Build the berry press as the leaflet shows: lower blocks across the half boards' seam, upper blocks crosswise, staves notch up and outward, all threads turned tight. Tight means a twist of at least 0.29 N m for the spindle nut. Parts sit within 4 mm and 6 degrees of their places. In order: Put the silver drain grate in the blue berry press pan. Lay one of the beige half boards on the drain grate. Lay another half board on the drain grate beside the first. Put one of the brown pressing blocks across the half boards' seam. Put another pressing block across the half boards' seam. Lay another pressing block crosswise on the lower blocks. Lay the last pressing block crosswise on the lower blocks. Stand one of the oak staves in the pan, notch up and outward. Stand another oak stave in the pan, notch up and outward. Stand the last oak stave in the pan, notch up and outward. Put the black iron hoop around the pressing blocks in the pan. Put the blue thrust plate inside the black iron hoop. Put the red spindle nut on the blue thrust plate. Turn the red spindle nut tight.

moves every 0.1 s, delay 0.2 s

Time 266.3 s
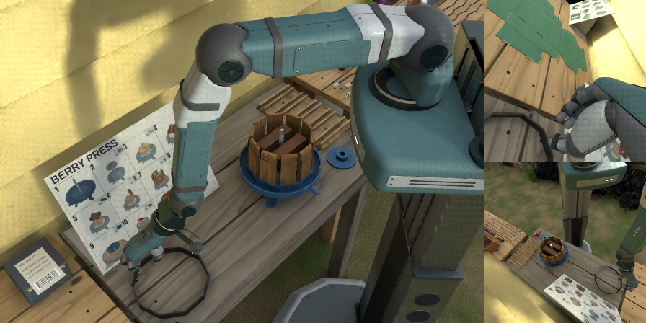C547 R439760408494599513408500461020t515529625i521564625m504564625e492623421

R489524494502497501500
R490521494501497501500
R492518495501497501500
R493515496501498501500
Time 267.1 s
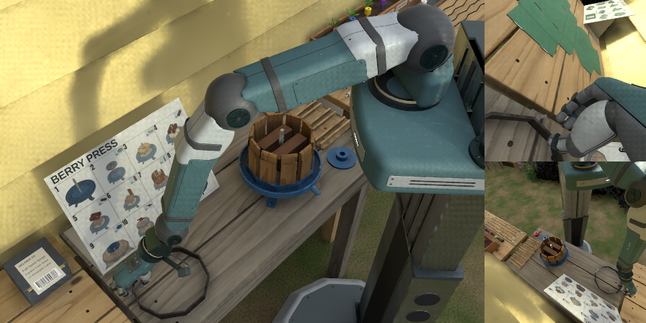C547 R432775404492598517411500454020t515529625i521564625m504564625e495642420

hold
hold
R500508500t500501500i500499500m500499500
R500517500t500508498i500496499m500498499
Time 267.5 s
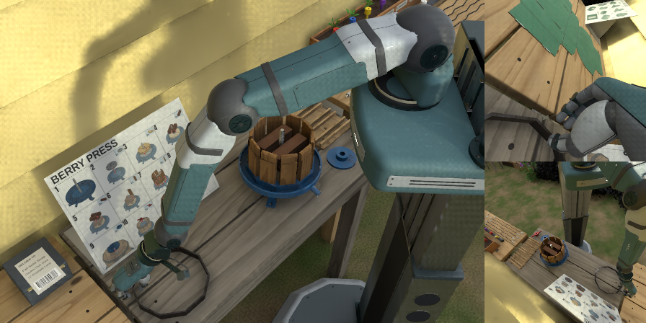C547 R431776404491598517411500454020t515529625i521564625m504564625e495644420

R500521500t500503500i500497500m500497500
R500519500t500508498i500496499m500498500
R500512500t500499501i500499501m500498501
Rt500506498i500497499m500499499
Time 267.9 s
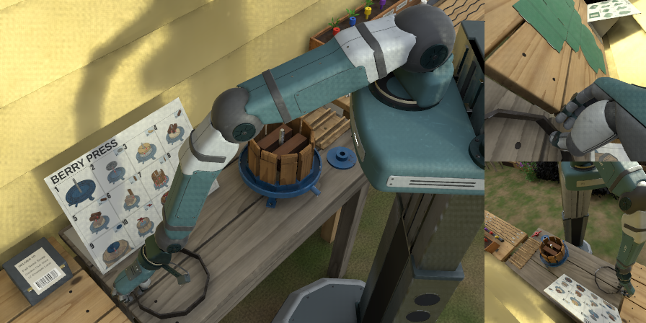C547 R431783404492598517411500454013t515534624i521561625m504562625e498652420

Rt500497501i500502501m499500500
hold
Rt500501501i500498501m500496501
hold
R500501501t500505500i500496500m500495500
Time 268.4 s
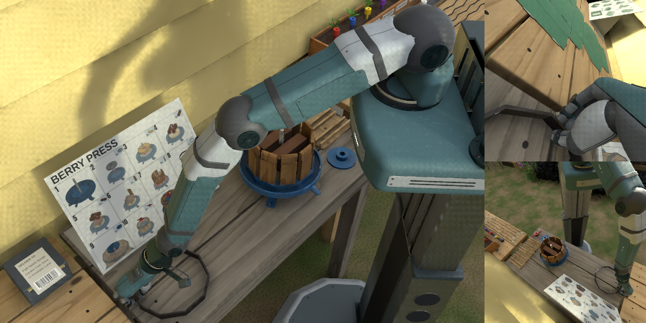C547 R431785404491598517411500454011t515534624i521559625m504561625e498654420

Rt500505500i500494500m500494500
Rt499500500i500494500m500495500
Rt500501499i500497499m500499499
Rt501513495i499493496m500497497
